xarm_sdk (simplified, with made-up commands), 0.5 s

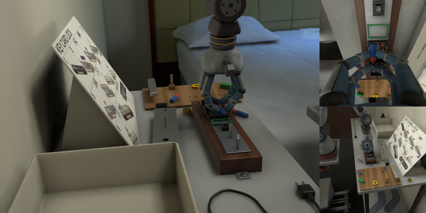R 646 -82 862, 0 -13 -99, 100 -1 0, 13, tips 18 -15 146, 18 15 147, -18 9 144, -18 -9 144. Camera 855 799 1205, -6 -93 -36, -99 9 -5
arm.set_servo_cartesian([645.8, -82.0, 862.1, 179.9, 7.4, 89.7])
arm.set_gripper_position(89)
arm.move_thumb(18.4, -14.7, 146.4)
arm.move_index(18.4, 14.5, 146.6)
arm.move_middle(-18.4, 8.6, 144.4)
arm.move_ring(-18.4, -8.7, 144.4)

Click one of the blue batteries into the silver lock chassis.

arm.set_servo_cartesian([646.2, -82.3, 876.9, 180.1, 6.0, 89.6])
arm.set_gripper_position(154)
arm.move_thumb(18.4, -19.0, 146.3)
arm.move_index(18.4, 18.9, 146.5)
arm.move_middle(-18.4, 18.9, 146.4)
arm.move_ring(-18.4, -18.9, 146.4)
